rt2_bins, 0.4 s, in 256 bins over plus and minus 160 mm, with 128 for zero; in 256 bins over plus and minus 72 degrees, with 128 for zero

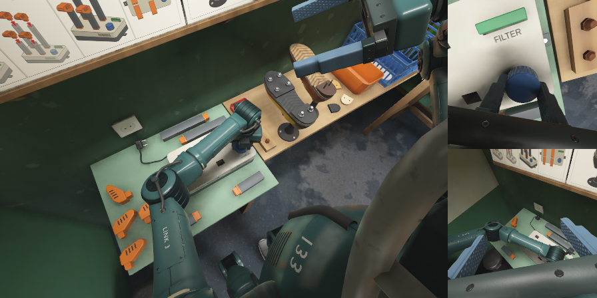R 358 -74 594, 47 72 -51, 83 -56 -4, 110. L 442 -74 91, 0 -1 -100, -45 -89 1, 45. Base. Camera 169 149 797, 37 -21 -90, -45 -89 2

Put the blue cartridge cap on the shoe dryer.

0 128 128 128 128 128 128 0 129 128 129 129 128 56 181 128 128 128
